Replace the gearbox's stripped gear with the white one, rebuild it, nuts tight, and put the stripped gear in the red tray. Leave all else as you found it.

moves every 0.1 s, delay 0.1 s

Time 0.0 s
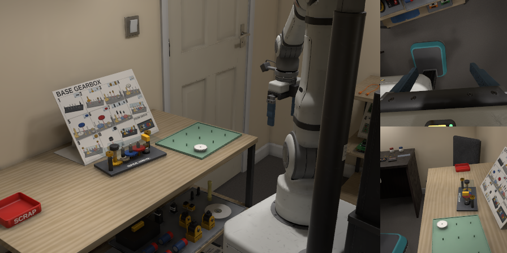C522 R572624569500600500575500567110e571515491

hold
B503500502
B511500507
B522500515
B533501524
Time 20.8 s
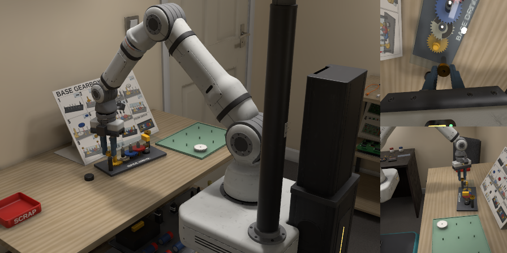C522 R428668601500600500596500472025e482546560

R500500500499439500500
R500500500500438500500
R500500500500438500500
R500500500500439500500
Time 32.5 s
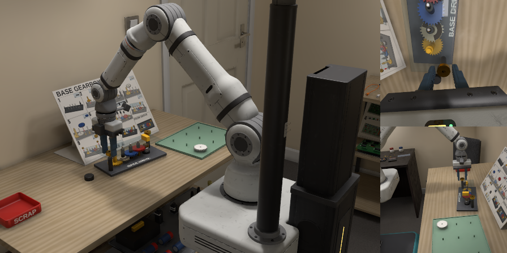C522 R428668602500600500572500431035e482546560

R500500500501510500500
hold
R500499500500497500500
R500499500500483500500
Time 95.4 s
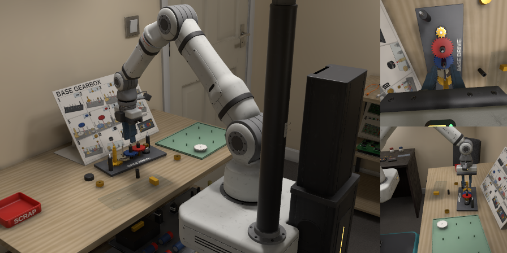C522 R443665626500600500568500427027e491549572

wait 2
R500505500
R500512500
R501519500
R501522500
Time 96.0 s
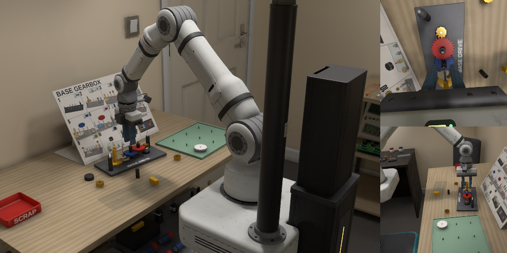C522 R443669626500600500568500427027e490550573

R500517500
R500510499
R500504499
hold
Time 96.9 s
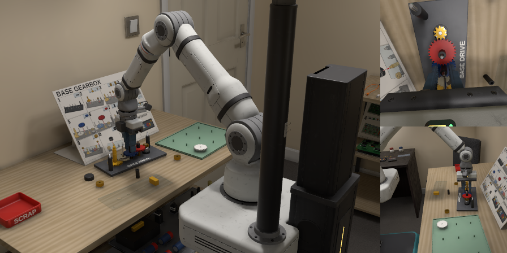C522 R443675626500600500568500427018e488553575

hold
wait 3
R500493500
R500485500
R500477500
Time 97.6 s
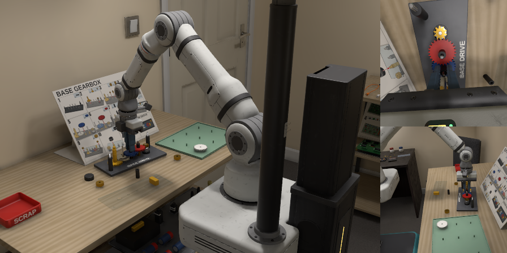C522 R443674626500600500568500427013e488553575

R500473500
R500470500
R502472498
R509487487
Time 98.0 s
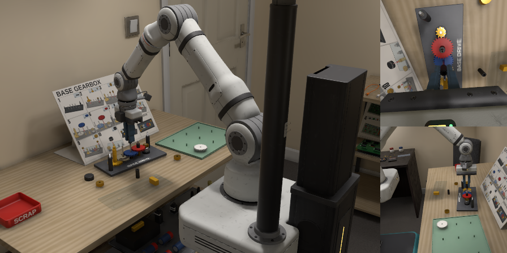C522 R443664626500600500568500427013e491548571

R518505473
R523521465
R525530462
R525535462
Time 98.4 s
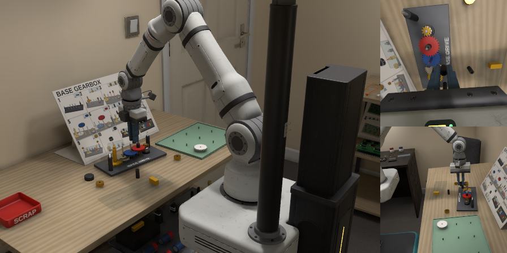C522 R449664617500600500568500427013e495542567

R524536463
R518535472
R511533483
R505523493
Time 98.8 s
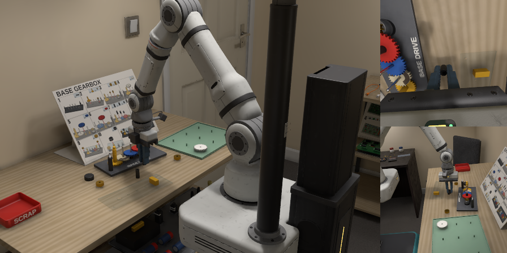C522 R459679603500600500568500427013e493542566

R502513497
hold
R500501500
hold
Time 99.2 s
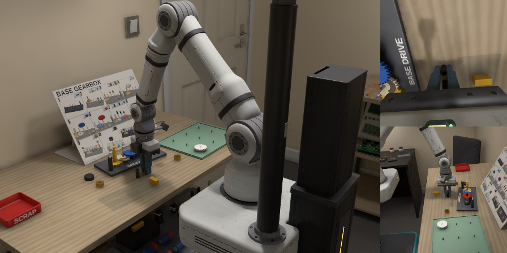C522 R460685601500600500568500427013e491545568

hold
R500501500500500500510
hold
hold
hold
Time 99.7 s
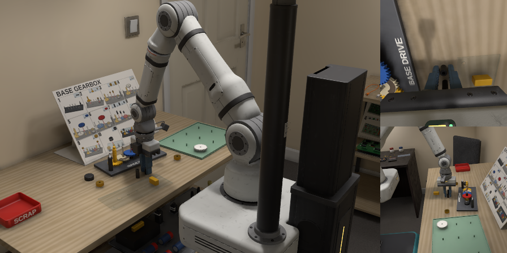C522 R460686601500600500568500427023e491546568

R500497500
R500492500
R500486500
R500479500
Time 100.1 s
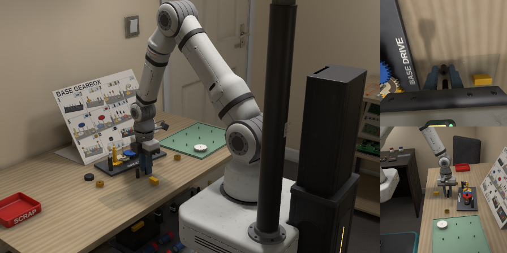C522 R460684601500600500568500427023e491545568

R498473507500500500504
R495469518
R490470531
R487474540
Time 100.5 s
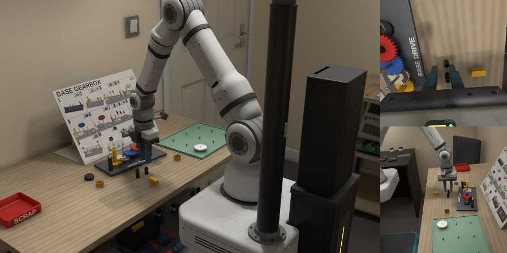C522 R459674604500600500568500427027e495540564

R486478544
R486479546
R486485542
R488498536
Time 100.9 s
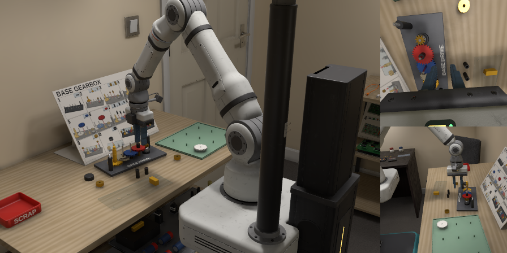C522 R453664622500600500568500427027e497542569

R492508525
R497509512
R500505503
hold
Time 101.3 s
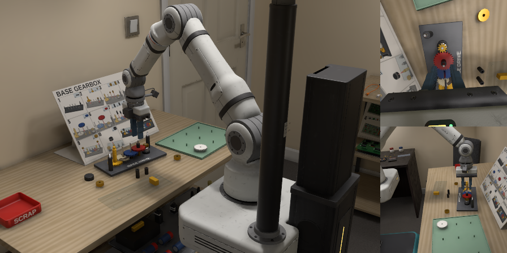C522 R450665632500600500568499427027e494548575

hold
hold
hold
hold
R500505499
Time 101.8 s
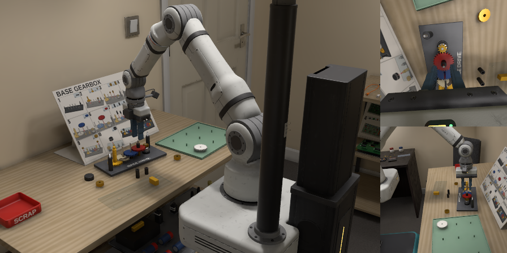C522 R450665632500600500568500427027e494549575

R500511499
R500518500
R500520500
R500516500
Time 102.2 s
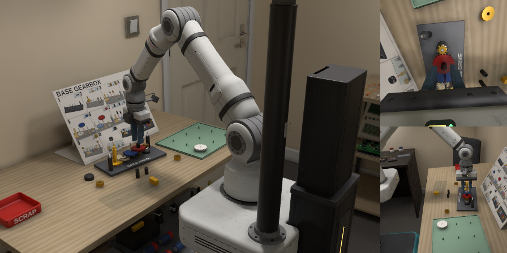C522 R450671632500600500568500427027e493551576

R500509500
R500504500
hold
hold
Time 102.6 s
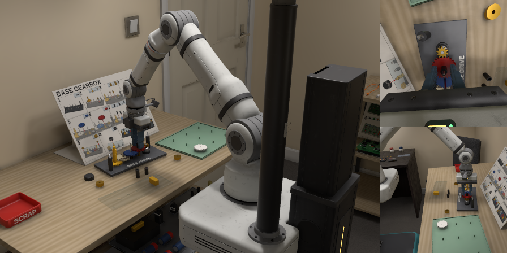C522 R450674632500600500568500427027e492553578

R500500499500500501473
hold
hold
hold
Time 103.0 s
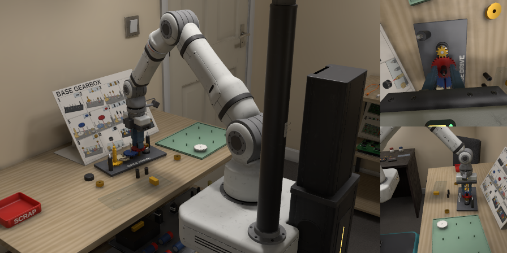C522 R449674632499600500568501427021e492553578

hold
hold
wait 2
R501489500
R500477500
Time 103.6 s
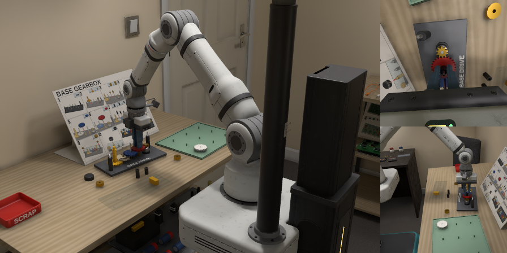C522 R450674632499600500568501427013e492553578

R500466500
R502465500
R513478496
R526496491
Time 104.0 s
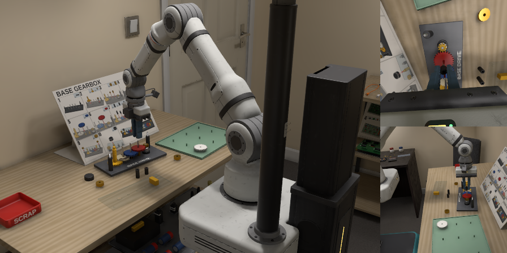C522 R450663632499600500568501427013e495547574

R535514488
R537523487
R538528486
R538528486500500499500
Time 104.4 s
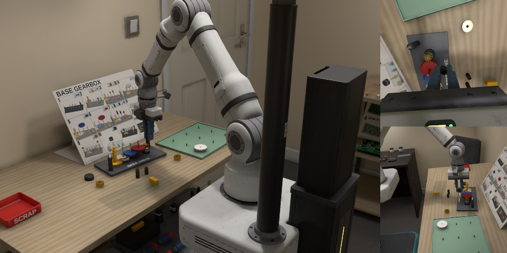C522 R463666628499600500568501427013e501543573

R538529486
R535530488
R525529491
R514526495
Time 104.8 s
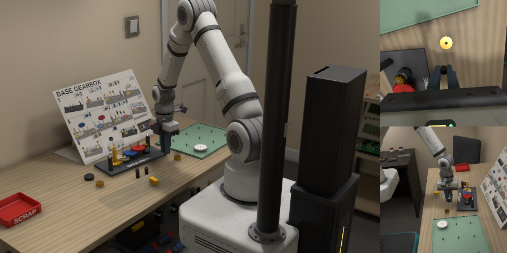C522 R478678623500600500568500427013e505543576

R506519498
R502511499
R500504500
hold
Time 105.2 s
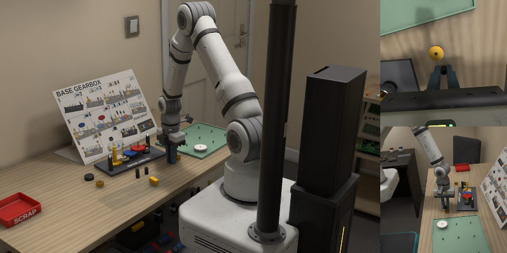C522 R482686621500600500568500427013e504547580

hold
R500502500500500500510
hold
hold
R500501500
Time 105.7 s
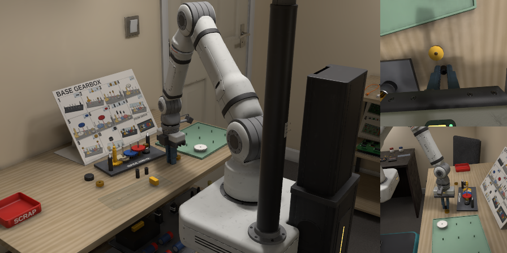C522 R482687621500600500568500427017e504547580

hold
hold
R500493500
R500482500
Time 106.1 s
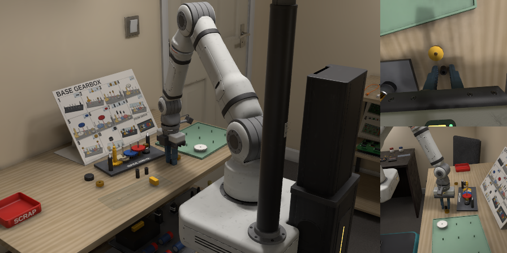C522 R482687621500600500568500427023e504548581

R493472502500500500540
R482467506
R469467511
R460470514
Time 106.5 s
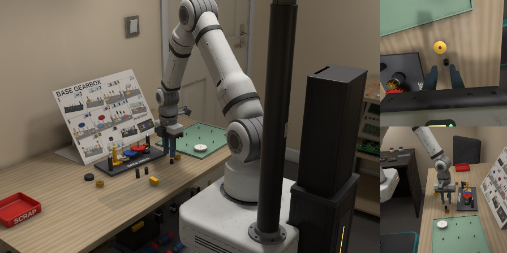C522 R479677622500600500568500427030e506543576

R455472516
R454474517
R457481515
R463494513
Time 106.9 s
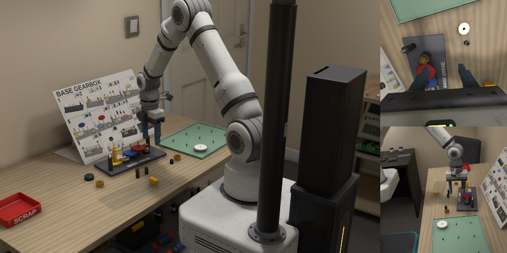C522 R461665629500600500568500427063e500543573

R474504509
R488508504
R498506501
hold
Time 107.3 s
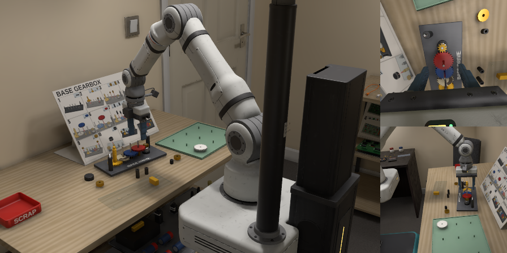C522 R450665632501600500568500427063e494548575

hold
hold
hold
hold
R500508500
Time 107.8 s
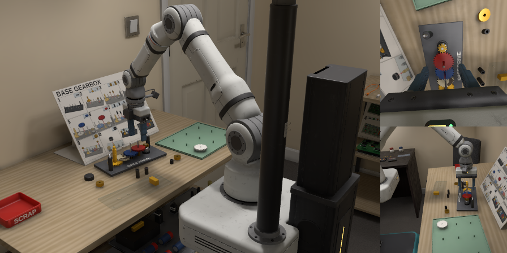C522 R450665632500600500568500427063e494549575

R500517500
R500526499
R500529499
R500522500
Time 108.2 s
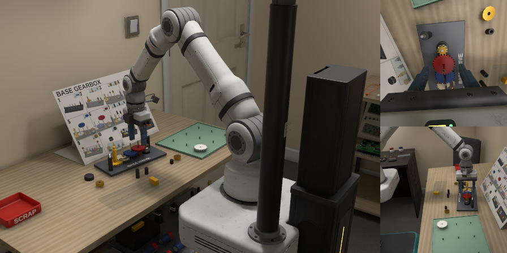C522 R450671632500600500568500427063e493552577

R500512500
R500504500
hold
R500500500
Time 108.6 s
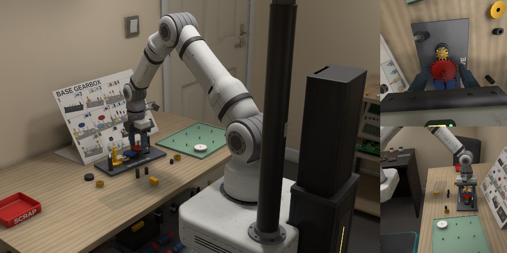C522 R450678632500600500568500427063e491555579

R501499500500500500460
R501499500500500500460
R500500500500500500460
R500500500500500500460
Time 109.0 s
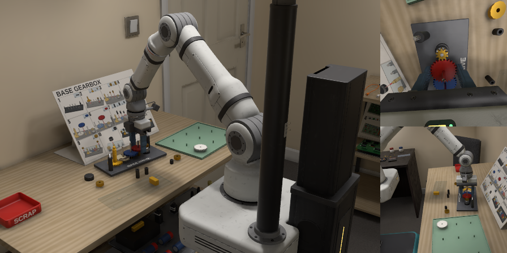C522 R450678632500600500568500427051e491555579

R500500500500500500490
R500500500500500500490
R500500500500500500490
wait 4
R500491500
R500481500
R500471500
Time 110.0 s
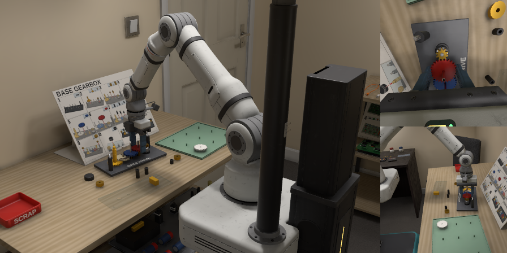C522 R450677632500600500568500427050e491555579

R500466500
R500463500
R501465498
R509481490
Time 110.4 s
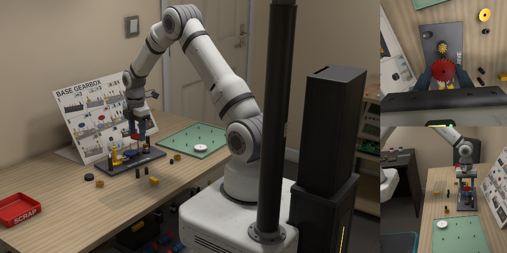C522 R450664632500600500568500427050e495548574

R518500481
R525516475
R527525473
R527530472
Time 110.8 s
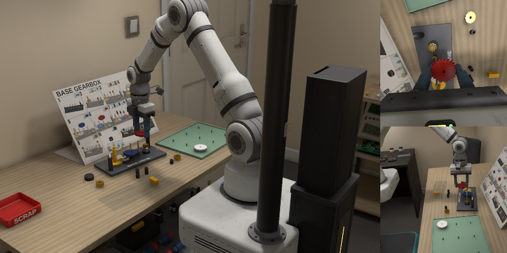C522 R456661626500600500568500427050e499542570

R527531472
R527531473
R525531475
R518530482
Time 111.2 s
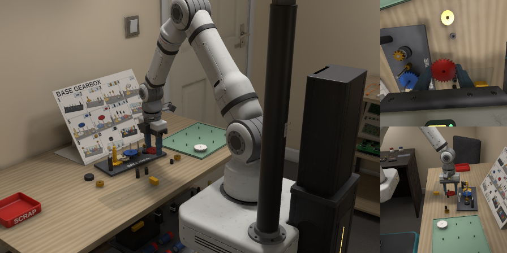C522 R467674614500600500568500427050e500541570

R510527489
R504519496
R502511498
R500504500
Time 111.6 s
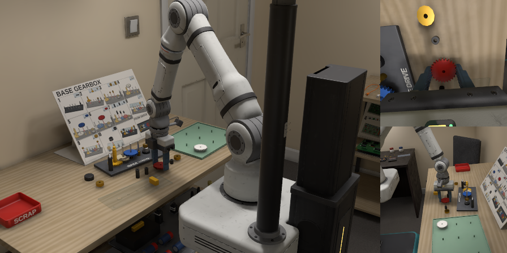C522 R472685609500600500568500427050e498545574

hold
hold
R500501500500500501510
hold
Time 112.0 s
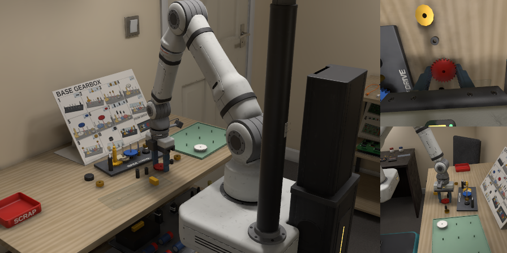C522 R472686609500600500568500427050e498545574

hold
hold
R500500500
hold
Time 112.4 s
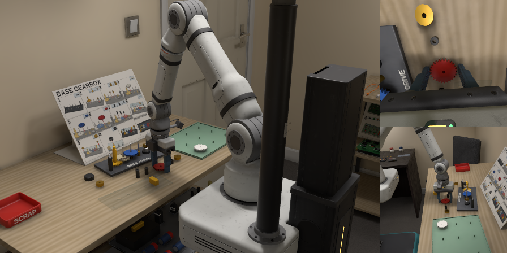C522 R472687609499600500568501427060e498545574

R500497500
R500492500
R500486500
R500479500
R494473504500500500503
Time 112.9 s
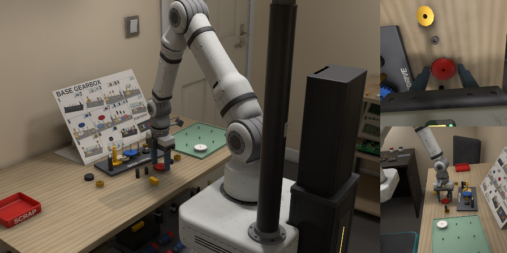C522 R472684609499600500568500427060e499544573

R483469510
R471469517
R463472522
R459476524
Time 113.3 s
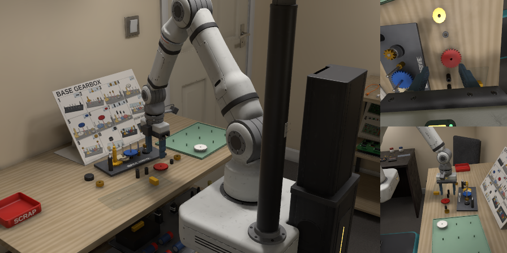C522 R466672613499600500568501427063e501539568

R458477525
R460484523
R466497519500500500500
R477507513
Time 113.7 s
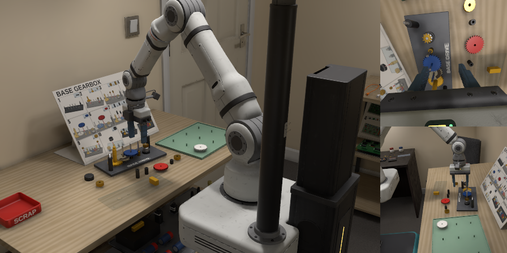C522 R449662623500600500568500427063e495543569

R489509507
R498505502
hold
hold
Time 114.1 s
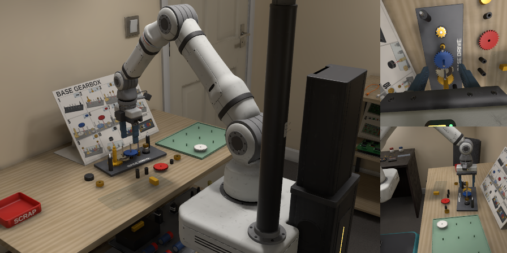C522 R443665626500600500568500427063e491548572

hold
R500510500
R500521500
R500532500
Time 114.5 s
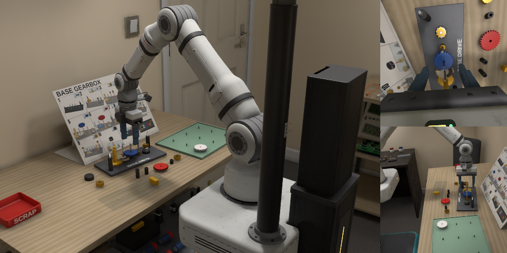C522 R443668626500600500568500427063e491549572

R500534500
R501525499
R500513499
R500504500
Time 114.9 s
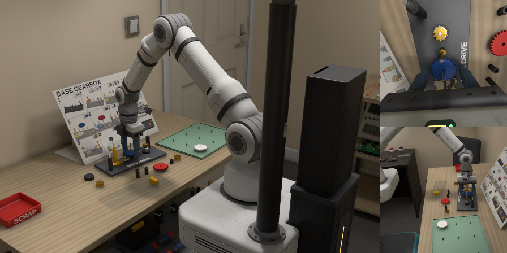C522 R443679626500600500568500427063e487555576

hold
hold
R501499499500500500460
R501499499500500500460
R500500500500500500460
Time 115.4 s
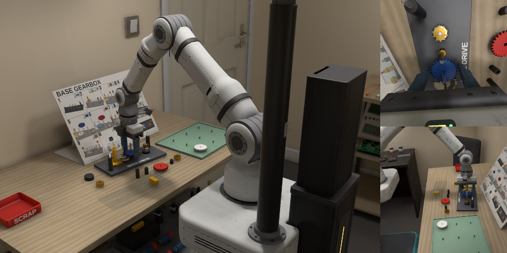C522 R443680626500600500568500427063e487556577

R500500500500500500460
R500500500500500500460
R500500500500500500490
R500500500500500500490
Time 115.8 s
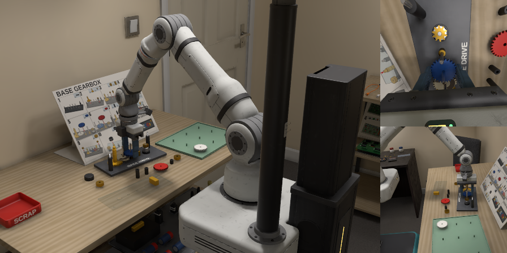C522 R443680626500600500568500427050e487556577

R500500500500500500490
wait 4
R500491500
R500481500
R500470500
R500466500
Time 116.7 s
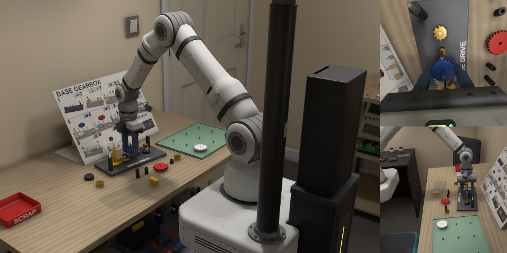C522 R443675626500600500568500427050e488554575

R500463500
R503465499
R516478493
R531494487
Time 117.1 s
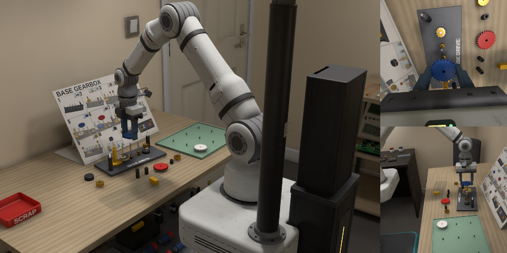C522 R444661626499600500568500427050e492546571

R541508482
R545517480
R547521480
R548522480
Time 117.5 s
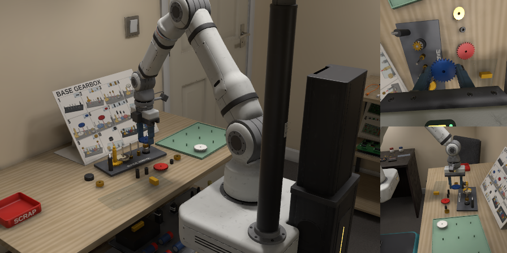C522 R461665618499600500568500427050e500539568

R548522480
R547522479
R546522480
R544523481
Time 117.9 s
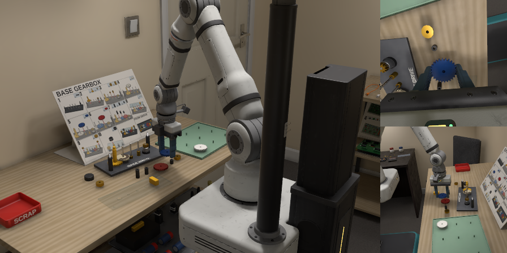C522 R481674610499600500568500427050e507537568

R534526485
R522527490
R510521496
R503512499
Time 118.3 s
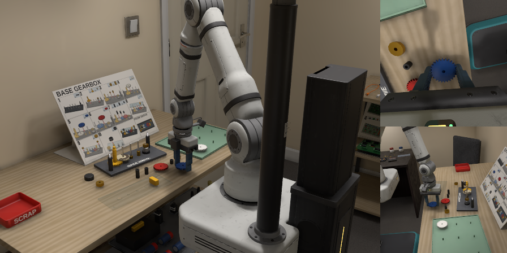C522 R493685605500600500568500427050e510539574

hold
hold
R500501500500500500510
hold
